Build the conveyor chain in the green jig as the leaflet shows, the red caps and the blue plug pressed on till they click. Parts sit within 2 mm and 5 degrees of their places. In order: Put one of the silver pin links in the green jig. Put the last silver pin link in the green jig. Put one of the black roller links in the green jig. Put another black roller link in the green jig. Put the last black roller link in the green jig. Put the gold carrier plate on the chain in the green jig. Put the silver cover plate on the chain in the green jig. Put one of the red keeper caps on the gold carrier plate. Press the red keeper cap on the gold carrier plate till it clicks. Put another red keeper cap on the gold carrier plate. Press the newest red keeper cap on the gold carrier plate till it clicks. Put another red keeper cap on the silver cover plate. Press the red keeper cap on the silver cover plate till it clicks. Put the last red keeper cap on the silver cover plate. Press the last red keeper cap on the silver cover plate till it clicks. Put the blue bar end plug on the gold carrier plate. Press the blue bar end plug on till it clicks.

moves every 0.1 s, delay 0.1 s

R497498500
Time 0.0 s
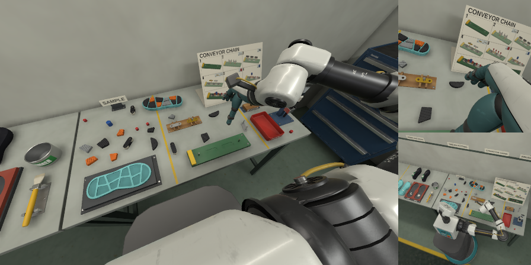C555 R527589336471596505500495600096t515488623i521606624m504606625r487607622l472604602e616545281

Rm500498500
Ri498500500m500481499r500489501l500498501
Ri496500500m500456485r500458494l502476507
Ri495500500m502445462r502437467l506446496
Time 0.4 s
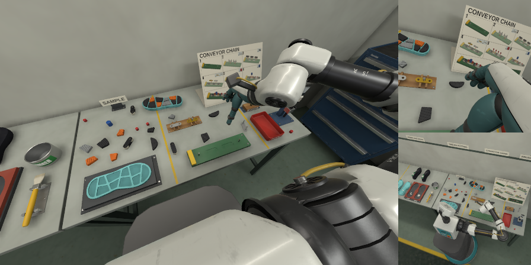C555 R527589336471596505500495600091t515488623i519605624m504584623r487590622l472597606e616543281

Rm502459456r503450448l507439468
Ri498500500m502483469r502477457l505462455
Rl501489465
Rm500499494l500500486
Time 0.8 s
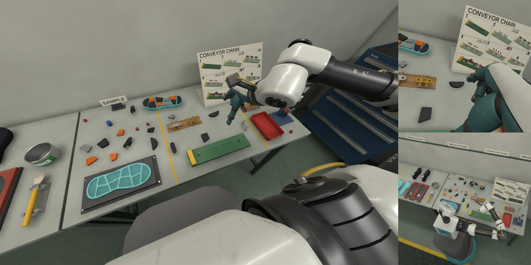C555 R527589336471596505500495600071t515488623i516605624m506544579r490540572l479538570e616543281

Rm500500496r500500498l500502495
R496499500r500500498l500501497
R495499500499500501500r500500498
R493500499498500503500r500500498
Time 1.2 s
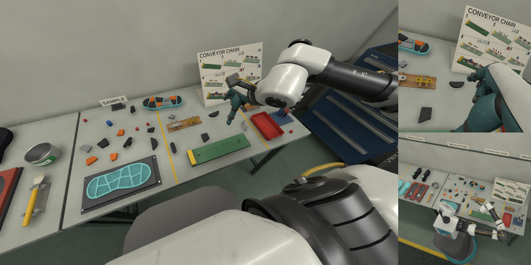C555 R527589335471596505500495600072t515488623i515605624m506544575r490539569l478539561e616544281

R491499498496500506500l501500499
R487500497494501508500e500504502
R484499497492501511500r500501499e499518502
R481499497490501513500e499524504
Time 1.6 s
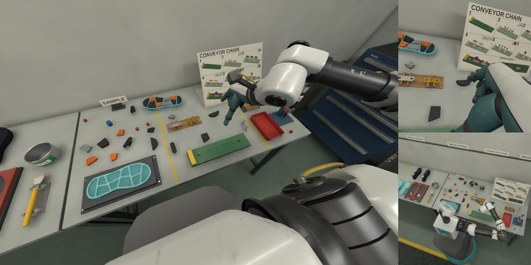C555 R524590334463593499501502600072t515488623i515605624m506544575r490539567l479539560e616544281

R480497497489502516500r500501499e498514503
R478496497488503518500e499516502
R477492498486503521500e500517502
R476489501485504523500e498520501
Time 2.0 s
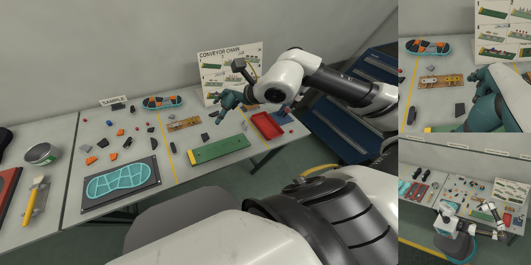C555 R516588332442581486501518598072t515488623i515605624m506544575r490540567l479539560e615553282

R477487503483505525500
R479483507482507528500
R481480512481509530500
R486478518480510531500
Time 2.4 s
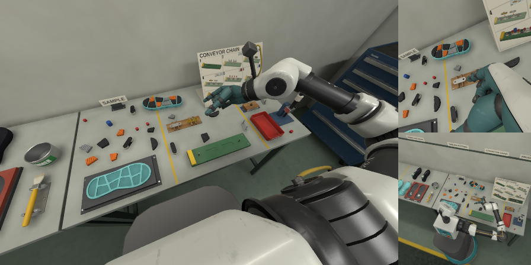C555 R507582334417550476498541591072t515488623i515605624m506544575r490540566l479539560e614561283

R491476524479512533500
R500477532477514535500
R509480539476517536500
R518485546474519537500
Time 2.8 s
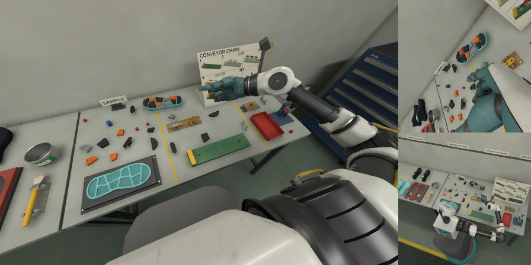C555 R505571345401500484488564576072t515488623i515605624m506544575r490540566l479539560e612573282

R527491550473520537500
R536497552472521538500
R542502551471521537500
R545504547471521538500
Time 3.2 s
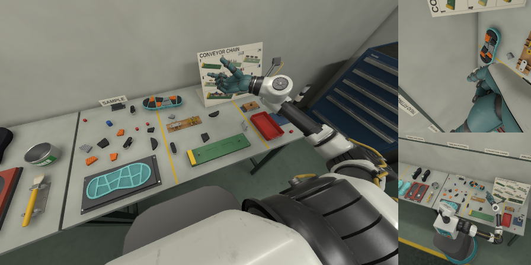C555 R518566366415452521469578553072t515488623i515605624m506544575r490540566l479539560e608587278

R545503542470518539500
R543501538470515540500
R540498534470512542500
R537498532470510544500
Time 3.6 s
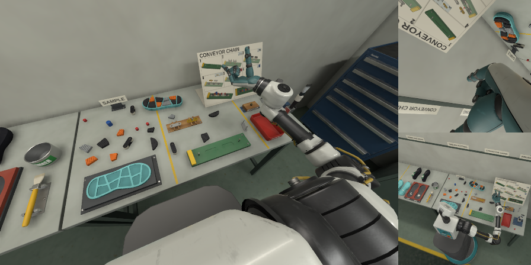C555 R538567385457434562437571532072t515488623i515606624m506544575r490540566l479539560e604595275

R536501531470508546500
R535505530469507547500
R533510529468506548500
R530514528467505551500
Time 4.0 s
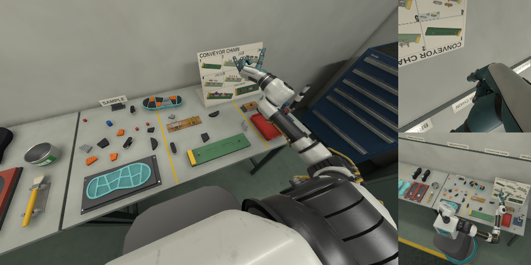C555 R555570399502456590406530517072t515488623i515606624m506544575r490540566l479539560e601599277

R526519526467505552500
R520523523467506551500
R515528519466506550500
R509531514465506549500
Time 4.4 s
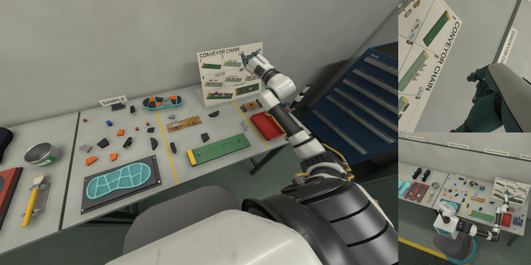C555 R566582409522511597408470525072t515488623i515606624m506544575r490540566l479539560e597600281

R503533508464506546500
R496532502464506544500
R489531497464505541500
R485526493466505537500
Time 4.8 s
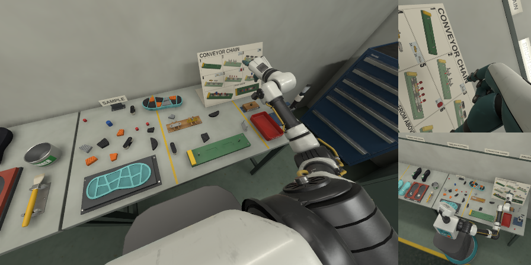C555 R566598412503566575442440555072t515488623i515606624m506544575r490540566l479539560e594600286

R483523490467504533500
R485520488469504529500
R488517487472504523500
R494516487474504517500
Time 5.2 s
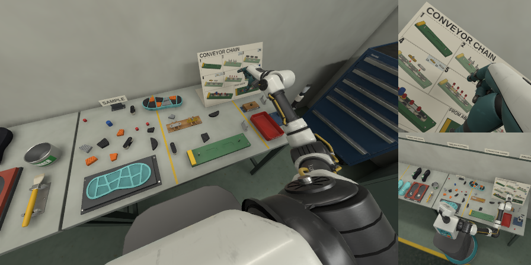C555 R559609407472587541471452583072t515488623i515606624m506544575r490540566l479539560e591599290

R498515488477504513500
R503514488479504509500
R506513488482503506500
R508512489484503504500
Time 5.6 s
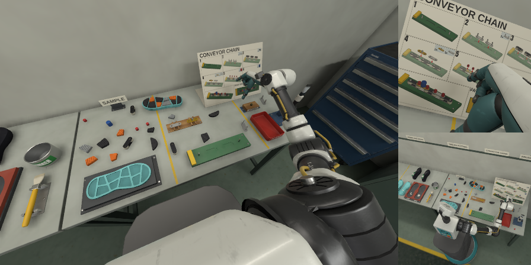C555 R558616401458590514482477596072t515488623i515606624m506544575r490540566l479539560e590598293

R509511490486503502500
R508509491488502501500
R507507492491502501500
R505505494493502501500
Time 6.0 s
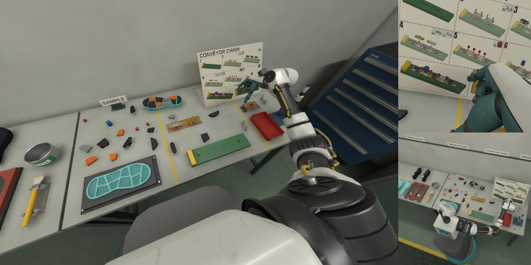C555 R562621397455589499486494599072t515488623i515606624m506544575r490540566l479539560e590596294

R504503495495501500500
R502500496
hold
hold
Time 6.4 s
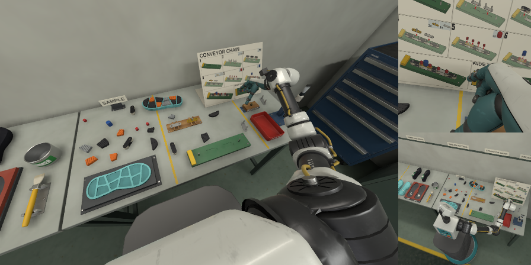C555 R563623396455589494487500599072t515488623i515606624m506544575r490540566l479539560e590596295

R499498499
hold
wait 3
R499497497
R499496497
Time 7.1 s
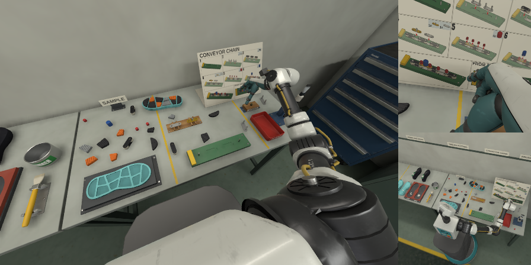C555 R563623396455589494487500599072t515488623i515606624m506544575r490540566l479539560e590596295

hold
hold
hold
B498500500
B489502500
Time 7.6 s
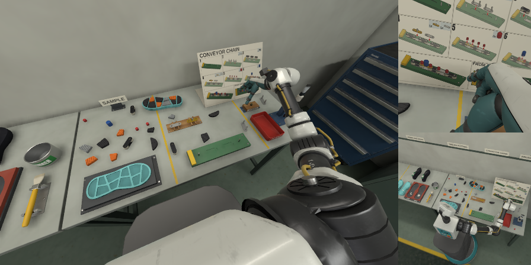C555 R563622395455589494487500599072t515488623i515606624m506544575r490540566l479539560e590596295

B474506501
B459509501
B449511501
B446512501
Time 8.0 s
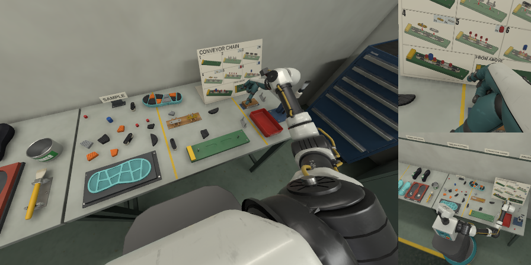C555 R563622393455589494487500599072t515488623i515606624m506544575r490540566l479539560e593595288

B449511501
B459508501
B474505501
hold
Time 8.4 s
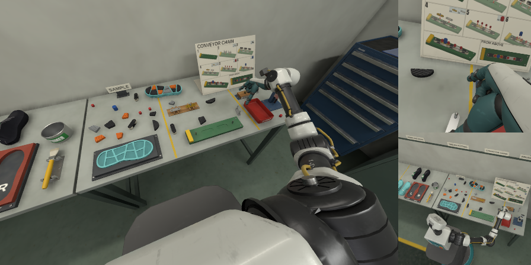C554 R563621396455589495487499599072t515488623i515606624m506544575r490540566l479539560e590596297

hold
hold
hold
hold
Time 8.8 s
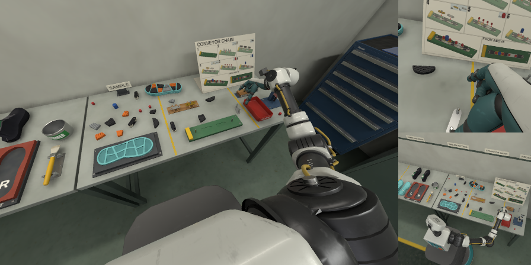C555 R563623395455589494487500599072t515488623i515606624m506544575r490540566l479539560e590596294

hold
R499497497
hold
hold
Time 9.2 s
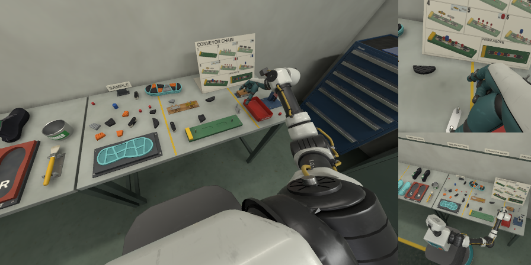C555 R563622395455589494487500599072t515488623i515606624m506544575r490540566l479539560e590596295

hold
hold
R500509497t500506502i500494502
R500521496t500512501i500489501
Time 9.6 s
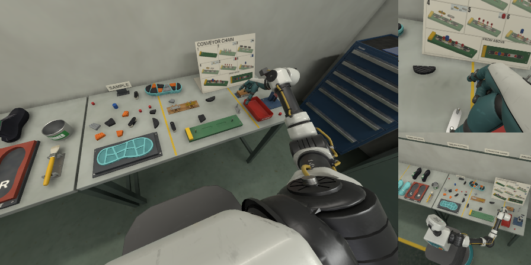C555 R563622395455589494487500599072t515488623i515605624m506544575r490540566l479539560e590596294

R500527497i500488501
R500524499t500504500i500496500
R500514499t500503500i500498500
Rt500505501i500494501m500500499r500500499
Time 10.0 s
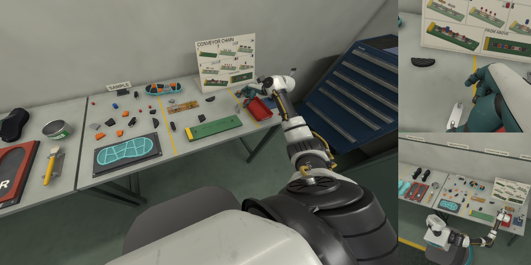C555 R563632395455589494487500599054t515499624i516594625m506544575r490540566l479539560e588599293

Rt500503500i500498500
R499498498t500507500i500493500l500500499
Rt500498499i500502499l500499500
R498501499t500498500
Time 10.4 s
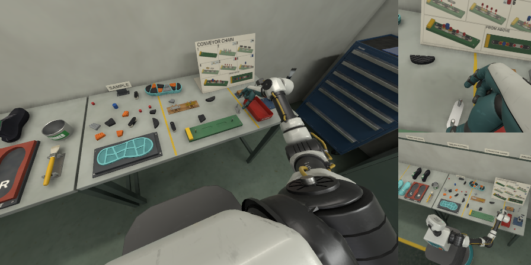C555 R563633395455589494487500599048t515503625i516590626m506544574r490540566l479539559e588599293

R498507500
R498509500
R498505499l500501500
hold
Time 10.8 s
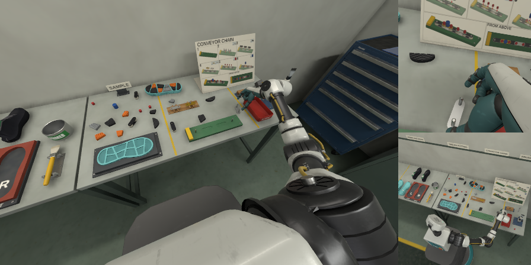C555 R563636395455589494487500599051t515501625i515592625m506544574r490540566l479538560e587601293

hold
hold
R499504499t500503499i500493500
R499511500
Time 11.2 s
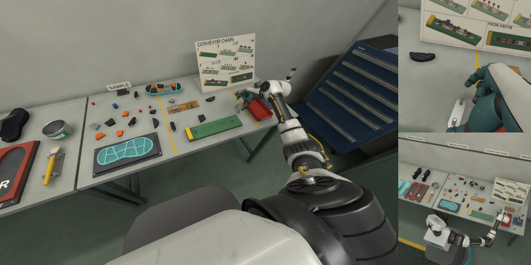C555 R563637395455589494487500599050t515502625i516590625m506544574r490540566l478539560e586601293

R498514500t500504500i500493501
R499512499t500506500i500494500
R499508498t500506500i500495500
R500504498i500496500
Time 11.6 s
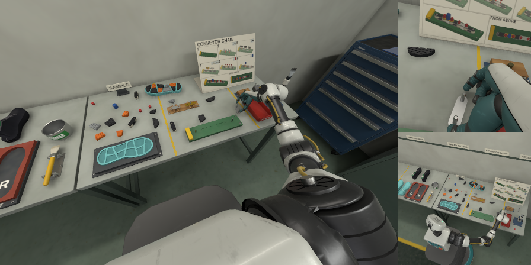C555 R563643395455589494487500599039t515509624i516581625m506544574r490540566l478539560e584603293

Rt500504500i500495500
Rt500504500i500495500
Rt500504500i500495500
Rt500504500i500499500
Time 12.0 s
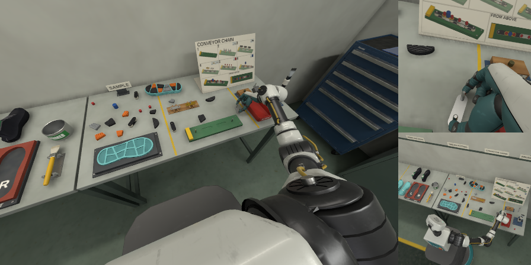C555 R563643395455589494487500599033t515512624i515577626m506544574r490540566l478539560e584603293

Ri500497499
Rt500507500i500492499m500500497r500500498l501500498
Rt501508500i501491499r500500497
R500492498500501500500t501509499i501491499m500500497r500500497l501500497
R503481498500504500500t501510499i501491499m500500497r500500497
R507471497500511500500m500500497r500500497l501500498
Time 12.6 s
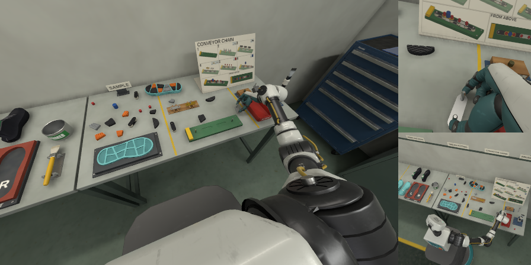C555 R563643395455589494488500599031t515514625i515575625m506544571r490540563l479539557e584603293

R512465495500519500500t500509499m500500497r500500497l500500498
R512467494500522500500
R510471495501519500500m500500497r500501497l500500498
R506481497501513500500
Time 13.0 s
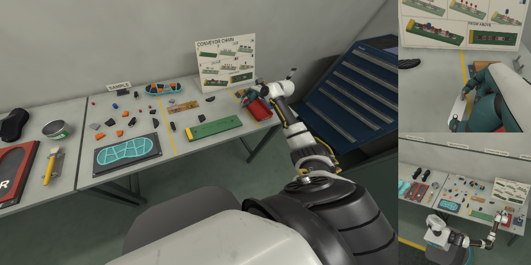C555 R567631394455589504509500600031t515514624i515576625m506544567r490540560l479540555e593600288

R503491499500506500500m500500497r500501498l500501498
hold
R499498499m500501498r500501498l500501498
hold
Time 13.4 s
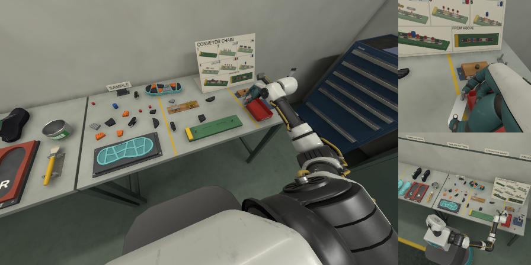C555 R569627394456589510521500598031t515514624i515576625m506544564r490541558l478540552e595598286

hold
Rr499502499l500501499 B499506500
R499498499 B498515500
B497526500
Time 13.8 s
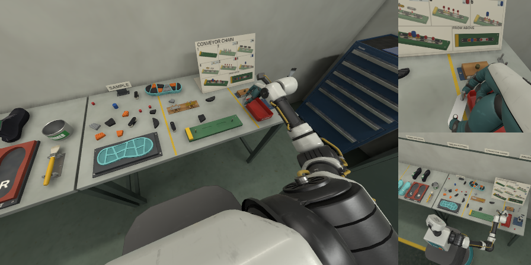C555 R568627394455589510521500598031t515514624i515576625m506545563r490542556l478541551e595598285

B495537501
B494546501
B493554501
B492560500
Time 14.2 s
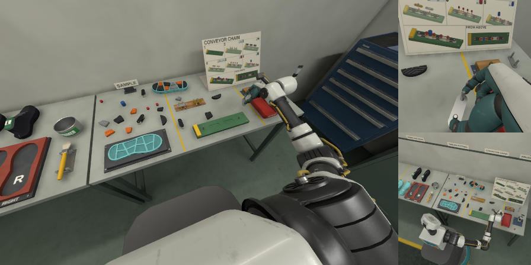C555 R567627394456589510520500598031t515514624i515576625m506545563r490543555l478542551e594598285

B491564501
B492565501
B492565501
B492564500
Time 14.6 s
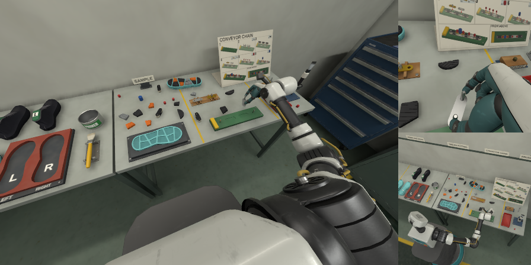C555 R568626394456589510520499598031t515514624i515576625m506545563r490543555l478542551e595598286

B492560501
B492555501
B493549501
B495540500
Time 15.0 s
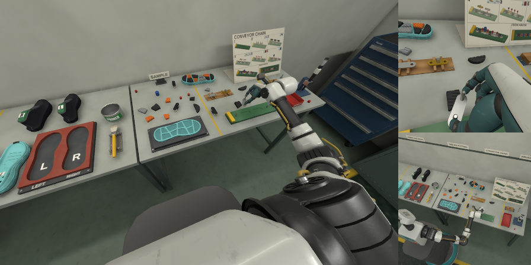C555 R569626395456589510520500598031t515514624i515576625m506545563r490543555l478542551e596598286

B496529500
B497520500
hold
hold
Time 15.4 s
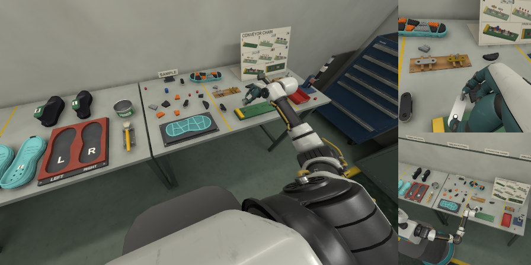C555 R570627395456589510521500598031t515514624i515576625m506545563r490543555l478542551e597598286

hold
hold
hold
hold
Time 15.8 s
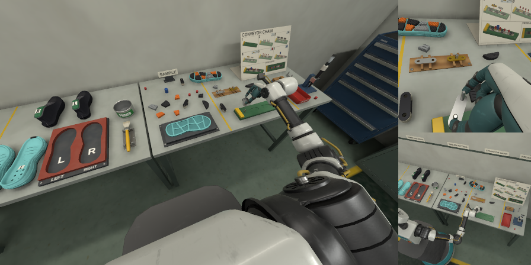C555 R569627394455589510521500598031t515514624i515576625m506545563r490543555l478542551e595598285

hold
hold
hold
hold
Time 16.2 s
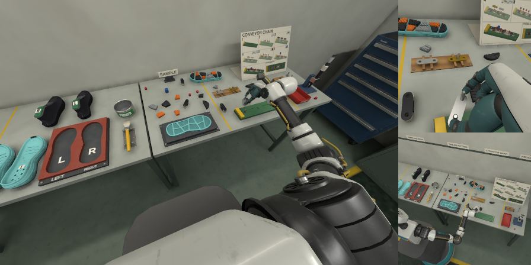C555 R569627394456589510521500598031t515514624i515576625m506545563r490543555l478542551e595598286

hold
R503498498500506500500
R507499497500513500500
R511500496500520500500
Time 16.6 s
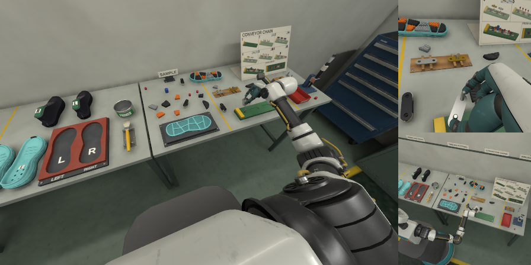C555 R569627394456589511523500597031t515514624i515576625m506545563r490543555l478542551e595598285

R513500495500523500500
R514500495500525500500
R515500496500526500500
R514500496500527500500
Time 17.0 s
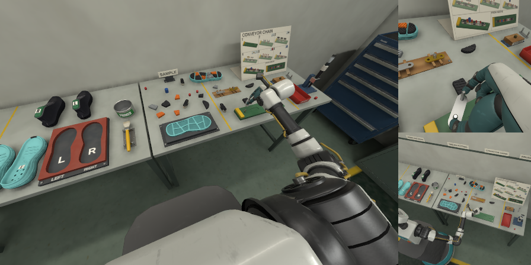C555 R574627394461589523551500586031t515514624i515576625m506545563r490543555l478542551e595601282

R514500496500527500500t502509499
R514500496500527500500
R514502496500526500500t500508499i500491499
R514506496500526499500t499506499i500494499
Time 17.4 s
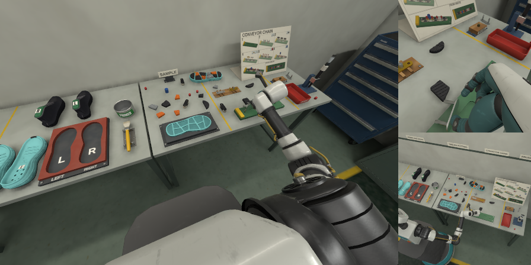C555 R582628393473589537581500558019t516522623i516567624m506545563r490543555l478542551e588608283

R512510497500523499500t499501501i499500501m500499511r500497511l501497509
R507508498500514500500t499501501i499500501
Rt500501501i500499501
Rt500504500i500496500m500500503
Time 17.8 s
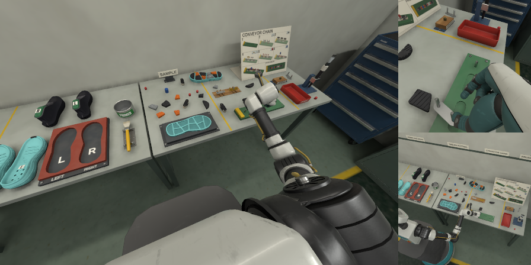C555 R586632392483589543593500536015t515525624i515566625m506543571r490540564l479539557e581612285

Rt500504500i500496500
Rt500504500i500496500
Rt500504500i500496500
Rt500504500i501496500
